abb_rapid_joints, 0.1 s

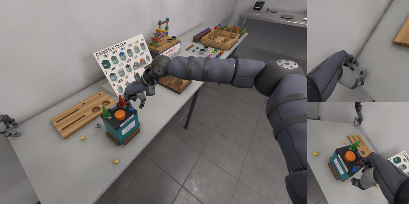R joints 92 25 -97 92 99 -47 -11, 534 30 192, -1 0 -100, 28 96 0, 17, tips 15 24 124, 15 70 125, 7 43 74, -10 40 66, -22 39 60. L joints 45 66 -51 50 84 -40 -8, 563 656 43, 0 0 -100, -96 -26 0, 25, tips 15 -19 124, 15 -74 125, 7 -44 74, -10 -40 66, -21 -39 59. Torso joints 769. Base. Head -6 46. Camera 131 -8 622, 69 -7 -72, -10 -99 0
T_ROB_R: MoveAbsJ [92.3,25.4,-97.0,91.8,98.6,-47.3,-10.5], vmax, fine, tool0;
T_ROB_R: g_MoveTo 17.3;
T_ROB_R: Set_thumb [15.2,24.2,124.3];
T_ROB_R: Set_index [15.2,69.7,125.1];
T_ROB_R: Set_middle [6.6,43.4,74.4];
T_ROB_R: Set_ring [-10.1,39.9,65.8];
T_ROB_R: Set_little [-21.7,38.8,59.6];
T_ROB_L: MoveAbsJ [44.7,66.0,-50.8,50.5,83.9,-40.2,-7.7], vmax, fine, tool0;
T_ROB_L: g_MoveTo 24.7;
T_ROB_L: Set_thumb [15.0,-19.4,124.1];
T_ROB_L: Set_index [15.3,-74.5,125.5];
T_ROB_L: Set_middle [6.6,-43.7,73.8];
T_ROB_L: Set_ring [-9.8,-39.9,65.8];
T_ROB_L: Set_little [-21.5,-38.9,59.2];
Set_torso [768.9];
Set_base [0.0,0.0,0.0];
Set_head [-5.7,45.8];

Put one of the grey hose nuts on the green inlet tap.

T_ROB_R: MoveAbsJ [92.3,25.4,-97.0,91.7,98.6,-47.4,-10.6], vmax, fine, tool0;
T_ROB_R: g_MoveTo 17.6;
T_ROB_R: Set_thumb [15.5,25.0,124.3];
T_ROB_R: Set_index [15.0,69.7,125.0];
T_ROB_R: Set_middle [6.5,43.4,73.7];
T_ROB_R: Set_little [-21.5,38.7,59.6];
T_ROB_L: MoveAbsJ [44.6,64.7,-50.4,48.2,84.5,-39.7,-9.6], vmax, fine, tool0;
T_ROB_L: g_MoveTo 25.1;
T_ROB_L: Set_thumb [15.1,-18.7,124.3];
T_ROB_L: Set_index [15.3,-74.6,125.5];
T_ROB_L: Set_middle [6.6,-44.3,73.0];
T_ROB_L: Set_ring [-9.8,-39.8,65.8];
T_ROB_L: Set_little [-21.3,-38.9,59.3];
Set_head [-5.9,45.7];
